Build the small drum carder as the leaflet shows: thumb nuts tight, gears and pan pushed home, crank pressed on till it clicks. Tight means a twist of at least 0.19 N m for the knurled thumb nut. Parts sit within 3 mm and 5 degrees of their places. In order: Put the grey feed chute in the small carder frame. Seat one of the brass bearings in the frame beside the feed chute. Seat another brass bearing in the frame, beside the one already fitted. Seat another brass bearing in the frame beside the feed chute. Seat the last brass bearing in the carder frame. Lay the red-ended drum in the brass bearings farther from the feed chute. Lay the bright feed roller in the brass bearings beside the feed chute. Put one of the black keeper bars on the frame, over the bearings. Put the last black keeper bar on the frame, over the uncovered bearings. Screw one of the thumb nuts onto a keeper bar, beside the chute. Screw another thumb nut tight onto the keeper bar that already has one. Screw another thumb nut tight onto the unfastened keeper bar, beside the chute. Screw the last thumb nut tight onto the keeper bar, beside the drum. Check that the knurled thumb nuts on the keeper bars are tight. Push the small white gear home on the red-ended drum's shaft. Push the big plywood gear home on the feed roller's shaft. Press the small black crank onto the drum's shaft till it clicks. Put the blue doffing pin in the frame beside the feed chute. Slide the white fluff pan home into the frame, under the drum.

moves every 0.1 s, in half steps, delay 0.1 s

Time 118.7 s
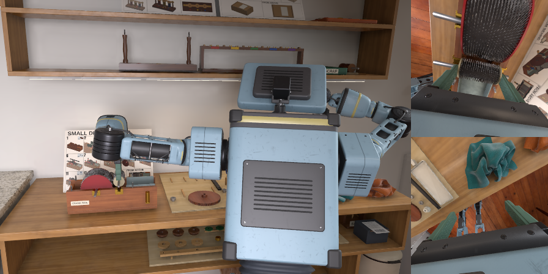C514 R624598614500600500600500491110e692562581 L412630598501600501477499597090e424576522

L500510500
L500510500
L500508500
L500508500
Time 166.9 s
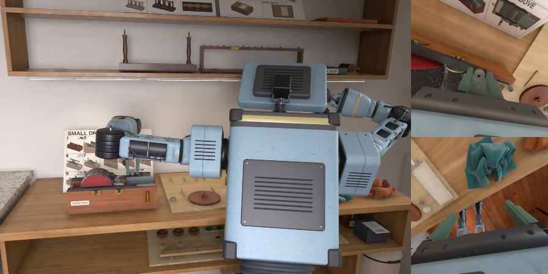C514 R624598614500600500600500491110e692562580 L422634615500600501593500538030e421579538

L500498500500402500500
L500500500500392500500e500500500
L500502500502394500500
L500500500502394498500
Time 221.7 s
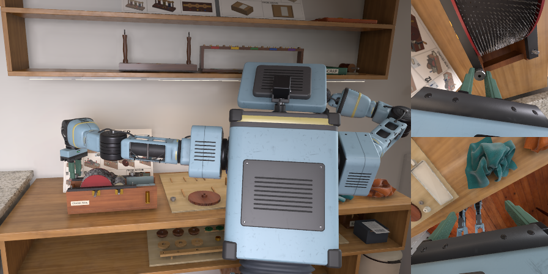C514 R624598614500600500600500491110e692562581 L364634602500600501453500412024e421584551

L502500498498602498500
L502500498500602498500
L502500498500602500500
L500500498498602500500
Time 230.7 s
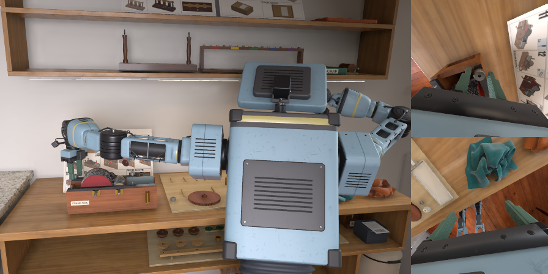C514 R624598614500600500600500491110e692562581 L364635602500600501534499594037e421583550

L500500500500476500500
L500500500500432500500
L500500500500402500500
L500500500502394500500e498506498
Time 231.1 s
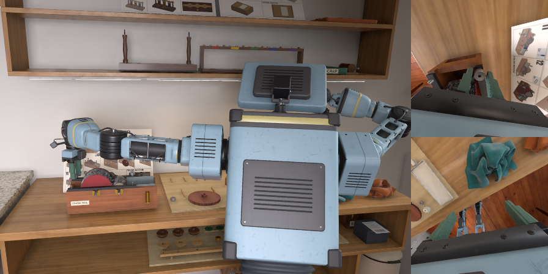C514 R624598614500600500600500491110e692562581 L364635602500600501511499599031e421583550

L500500500502394500500
L500500500500392500500
L498500500500392500500
L500500500500392500500
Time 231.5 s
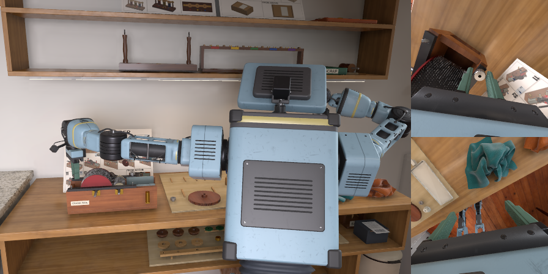C514 R624598614500600501600500491110e692562581 L364635602500600501436499576031e421584550

L500500500500392500500
L500500500500394502500
L500500500502392502500
L500500500502392500500
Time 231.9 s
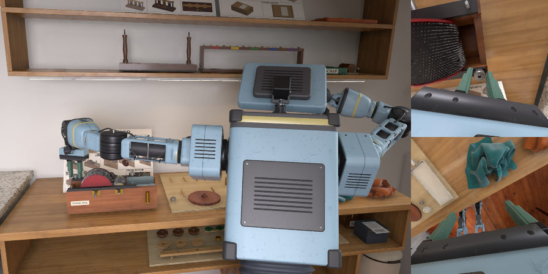C514 R624598614500600500600500491110e692562581 L364635602500600501400500506031e421584550

L500500500500392500500
L500500500500394500500
L500500500502392500500
L500500500502392500500
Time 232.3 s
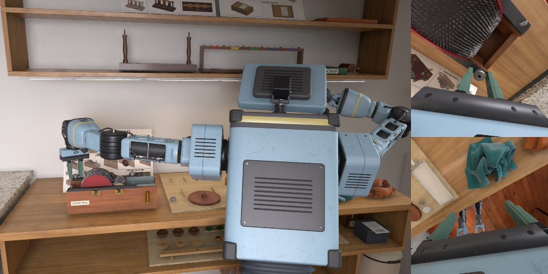C514 R624598614500600500600500491110e692562581 L364635602500600500427500431031e421584550

L500500500500392500500
L500500500500392500500e500506498
L500500500502394502500
L500500500502394502500
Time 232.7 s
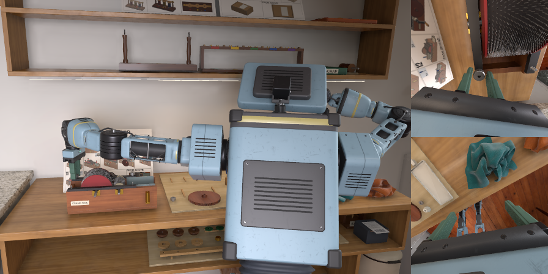C514 R624598614500600500600500491110e692562581 L364635602500600500501500400031e421584550

L500502498500392500500
L500500500502392500500
L500500500502394500500
L500498500500394500500
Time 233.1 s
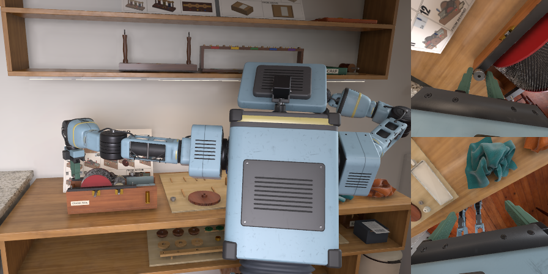C514 R624598614500600500600500491110e692562581 L364635602500600500566500425031e421584550

L500500500500392500500
L500502500502392500500
L500500500502418502500
L500498500500460500500
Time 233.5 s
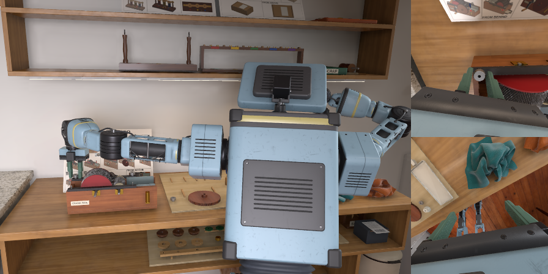C514 R624598614500600500600500491110e692562581 L364635602500600500600500506031e421584550

hold
L500500502500500500500
L500500500500500500489
L500500500
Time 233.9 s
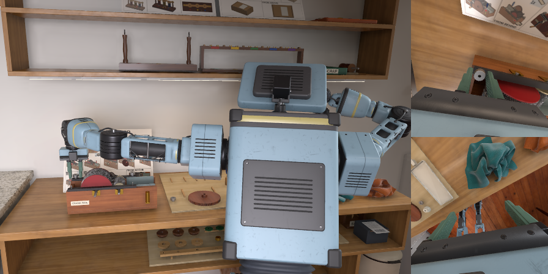C514 R624598614500600500600500491110e692562581 L364635602500600500597500524031e421584551

hold
hold
L500500500500524500495
L500500500500566500500
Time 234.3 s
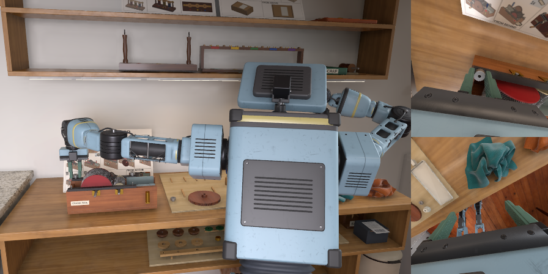C514 R624598614500600500600500491110e692562581 L364635602500600500598500522024e421584551

L500500500500592500500
L500500500498600500500
L500500500498602500500e500506498
L500500500500602500500
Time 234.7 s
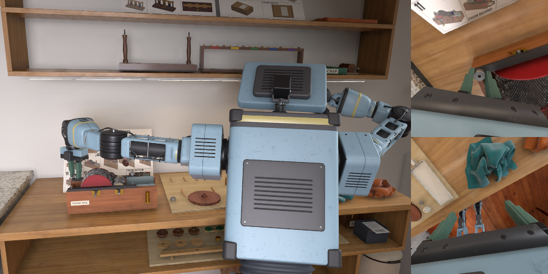C514 R624598614500600500600500491110e692562581 L364635602500600500590500456024e421583551

L500500500500602500500
L500500500498602500500
L500500500498602500500
L500500500498602498500
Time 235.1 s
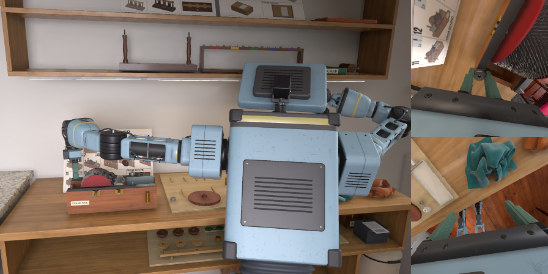C514 R624598614500600500600500491110e692562581 L364635602499600500533501406024e421584550

L500500500498602498500
L500500500498602500500
L500500500500600500500
L500500500500600500500
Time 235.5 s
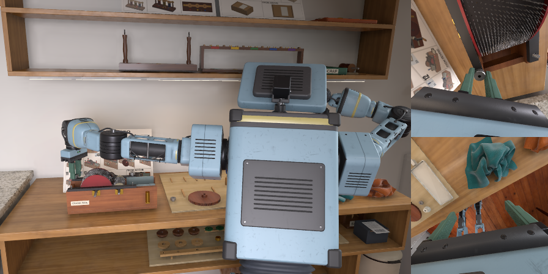C514 R624598614500600500600500491110e692562581 L364635602500600501458500409024e421584550

L500500500498602500500
L500500500498604500500
L500500500498602500500
L500500500500602500500e499506496
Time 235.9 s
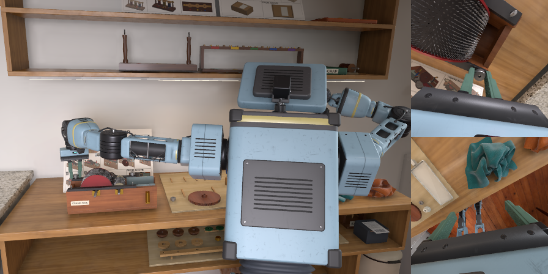C514 R624598614500600500600500491110e692562581 L364635602500600501406500465024e421583550

L500500500500602500500
L500500500498602500500
L500500498498602500500
L500500500500602500500
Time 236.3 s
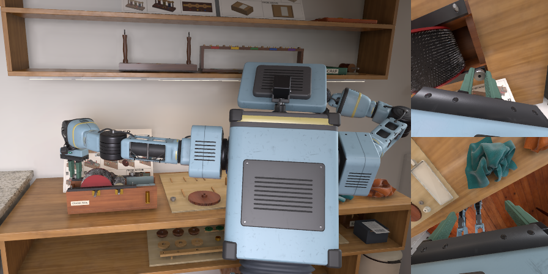C514 R624598614500600500600500491110e692562581 L364635602500600501408500540024e421584550

L500500500500602500500
L500500500498602500500
L500500500498602500490
L500500500498602500500
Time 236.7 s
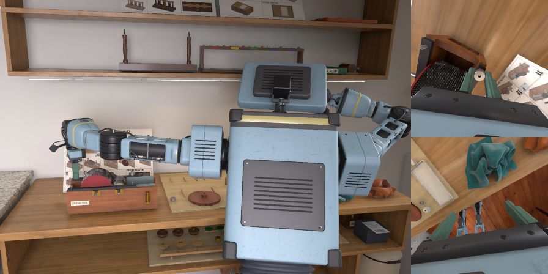C514 R624598614500600500600500491110e692562581 L364635602500600501462499593024e421584550

L500500500498600500500
L500500500498600500500
L500500500500578500500
L500500500500538500500
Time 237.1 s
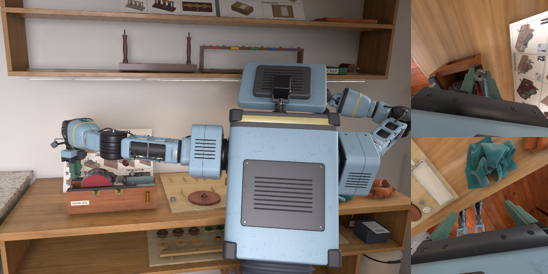C514 R624598614500600500600500491110e692562581 L364635602500600501535500594024e421584550

L500500500500510500500
hold
hold
L500500500500500500514
L500500500500500500507
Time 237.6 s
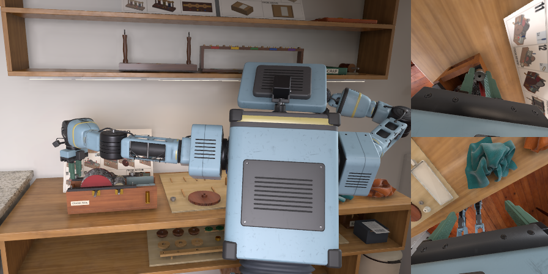C514 R624598614500600500600500491110e692562581 L364635602500600501543499590024e421584550

hold
hold
hold
hold
L500500500500476500500
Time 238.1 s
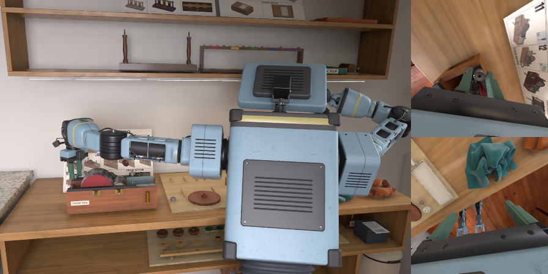C514 R624598614500600500600500491110e692562581 L364635602500600501544499590031e421584550

L500500500500436500500
L500500500500408500500
L500500500502398500500
L500500500502398500500
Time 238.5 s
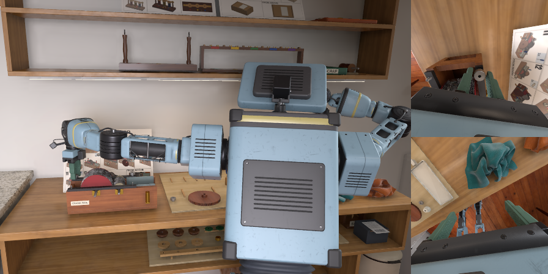C514 R624598614500600500600500491110e692562581 L364635602500600500503500600031e421584551

L500500500500396500500e500506500
L500500500500396500500
L500500500502398500500
L500500500502398500500
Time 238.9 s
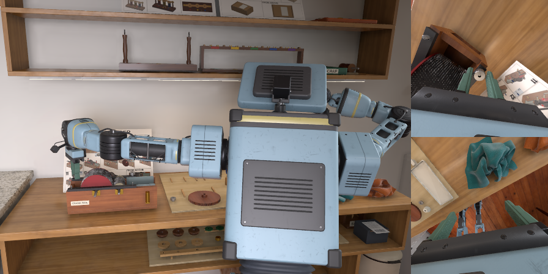C514 R624598614500600500600500491110e692562581 L364635602500600501432499573031e421584550

L500500500500398500500
L500500500500398500500
L500500500502396500500
L500500500502396500500
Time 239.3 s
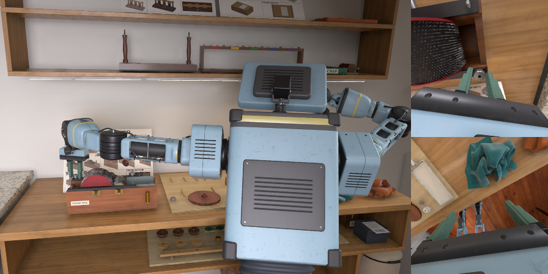C514 R624598614500600500600500491110e692562581 L364635602500600501400500505031e421584550

L500500500500398500500
L500500500500398500500
L500500500502398500500
L500500500502396500500
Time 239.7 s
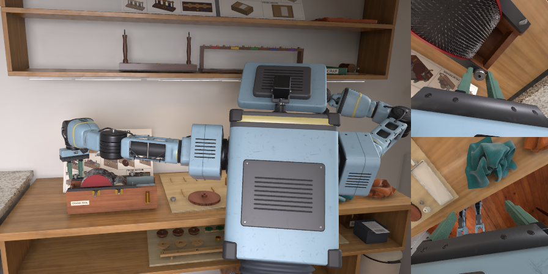C514 R624598614500600500600500491110e692562581 L364635602499600501426500433031e421583550

L500500500500398500500e500508500
L500500500500398500500
L500500500502398500500
L500502498502396500500
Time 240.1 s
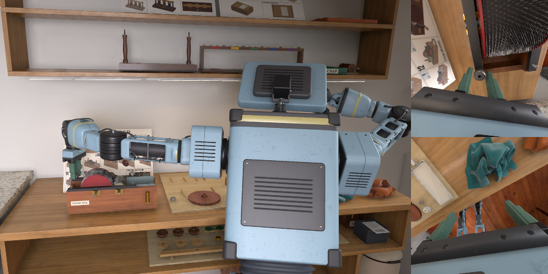C514 R624598614500600501600500491110e692562581 L364635602499600501494501400031e421584550

L500500500502396500500
L500500500500398500500
L500500500500398500500
L500500500500398500500
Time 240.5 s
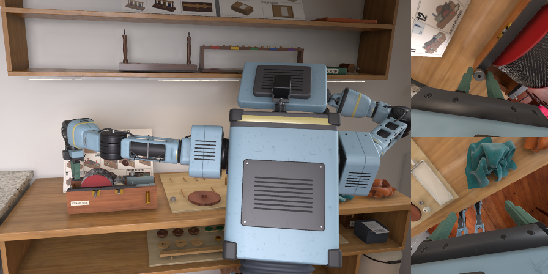C514 R624598614500600500600500491110e692562581 L364635602500600500566500425031e421584550

L500500500502398502500
L500500500502396502500
L500500500500396500500
L500500500500422500500
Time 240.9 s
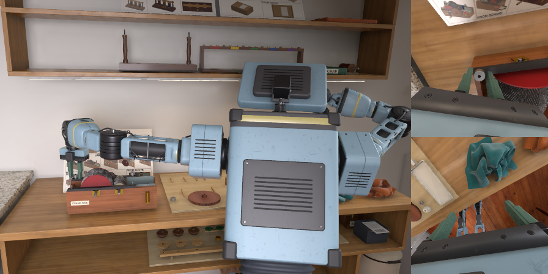C514 R624598614500600500600500491110e692562581 L364635602499600500600501494031e421584550

L500500500500462500500
hold
hold
L500500502500500500489
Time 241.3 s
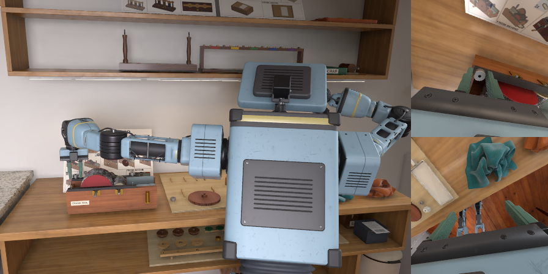C514 R624598614500600500600500491110e692562581 L364635602500600500595500530031e421584551

hold
L500500500
hold
L500500500500526500500
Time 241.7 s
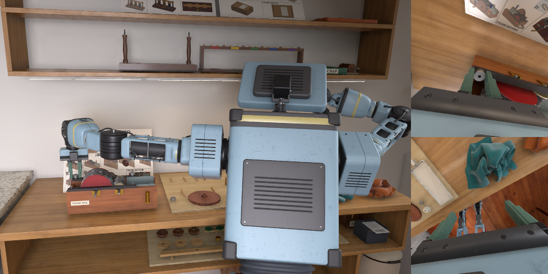C514 R624598614500600500600500491110e692562581 L364635602500600500595500530024e421584551

L500500500500570500495
L500500500500600500500
L500500500500608500500
L500500500498608500500e500506498
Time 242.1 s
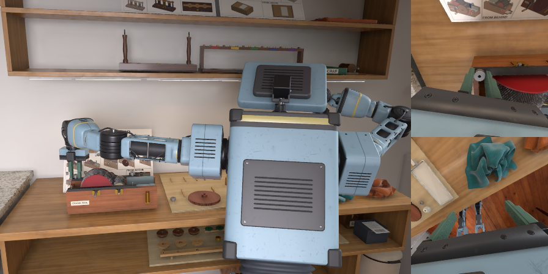C514 R624598614500600500600500491110e692562581 L364635602500600500599500486024e421583550

L500500500498610500500
L500500500498610500500
L500500500500608500500
L500500500498608500500
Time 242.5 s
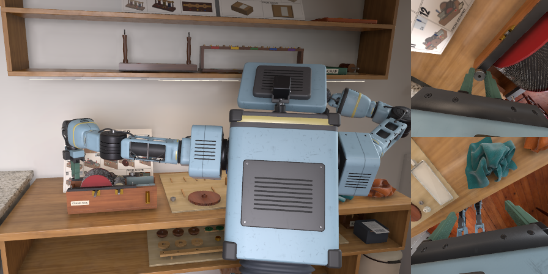C514 R624598614500600501600500491110e692562581 L364635602499600500556501417024e421584550

L500500500498610500500
L500500500498610498500
L500500500498610498500
L500500500498610500500
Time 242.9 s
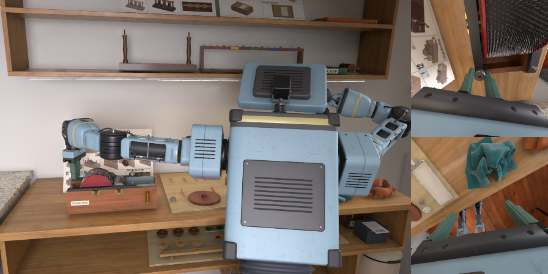C514 R624598614500600501600500491110e692562581 L364635602499600501488501401024e421584550

L500500500500610500500
L500500500500608500500
L500500500498608500500
L500500500498610500490
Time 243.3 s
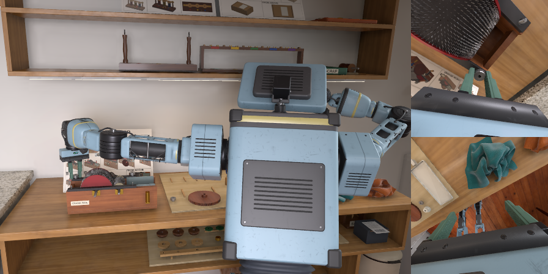C514 R624598614500600500600500491110e692562581 L364635602500600502413501450024e421583550

L500500500500610500500e498506498
L500500500500610500500
L500500500498608500500
L500500500498592500500
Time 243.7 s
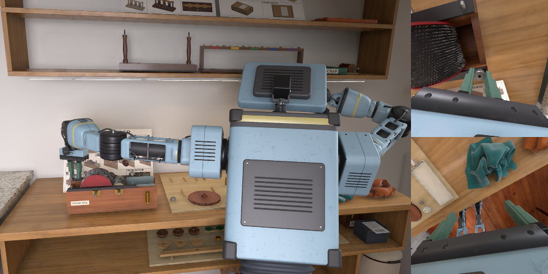C514 R624598614500600501600500491110e692562581 L364635602500600502405500531024e421584550

L500500500500566500500
L500500500500548500500
L500500500500542500500
L500500500500542500500
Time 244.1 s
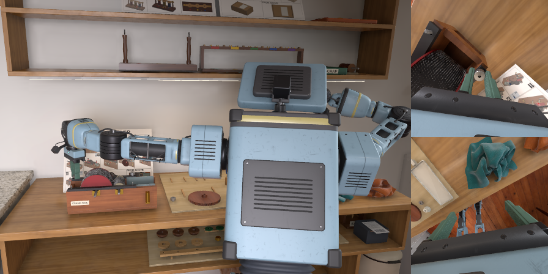C514 R624598614500600500600500491110e692562581 L364635602500600501435499576024e421584550

L500500500500542500500
L500500500500542500500
L500500500500542500500
L500500500500534500500
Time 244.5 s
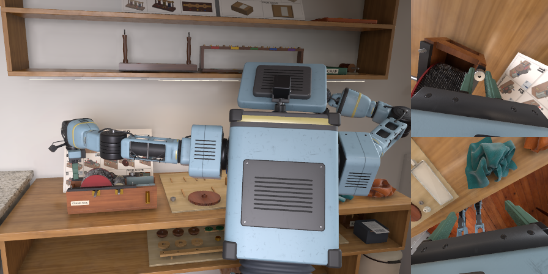C514 R624598614500600500600500491110e692562581 L364635602500600501462499592024e421584550

L500500500500524500500
L500500500500494500500
hold
hold
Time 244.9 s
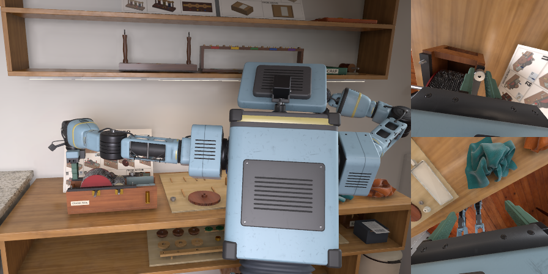C514 R624598614500600500600500491110e692562581 L364635602500600501474499597024e421584550

hold
hold
L500500500500500500515
L500500500500500500508
hold
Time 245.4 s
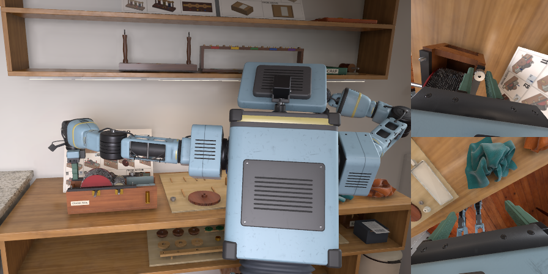C514 R624598614500600500600500491110e692562581 L364635602500600501472499596034e421584550

hold
hold
hold
L502476500500494500500
L510450502500490500500
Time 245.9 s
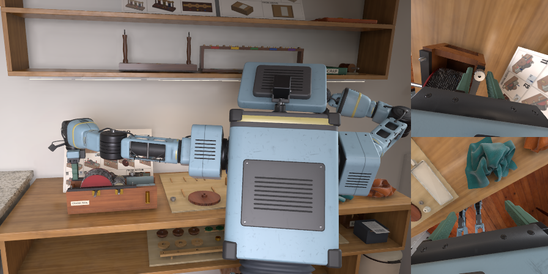C514 R624598614500600500600500491110e692562581 L364635602500600501471499596032e421584550

L538440505500482500500
L567442510500474500500
L595454512500470500500
L613468516500470500500
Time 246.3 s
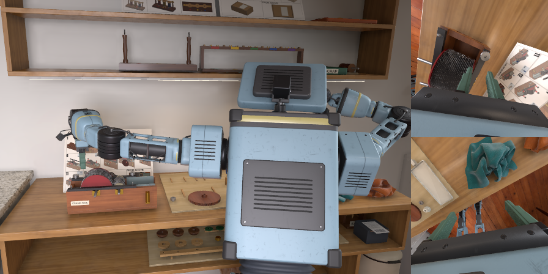C514 R624598614500600500600500491110e692562581 L374622604500600501457499590032e420581545

L623482517500472498500
L625490518500474498500e503496468
L627496518500474498500e501504480
L625500516501474496505
